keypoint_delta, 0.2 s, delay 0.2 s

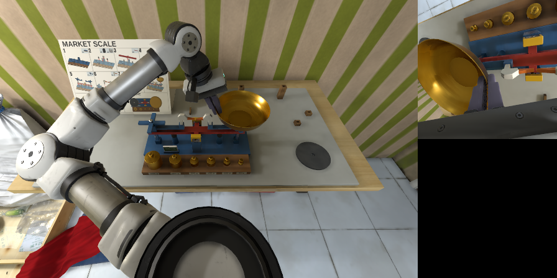R 25 381 414, 37 93 1, -93 37 -1, 5. Base. Head 0 52. Camera 585, 0 79 61, 100 0 0

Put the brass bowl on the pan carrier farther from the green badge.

R499501500498501500507498500 B500500500 E500500
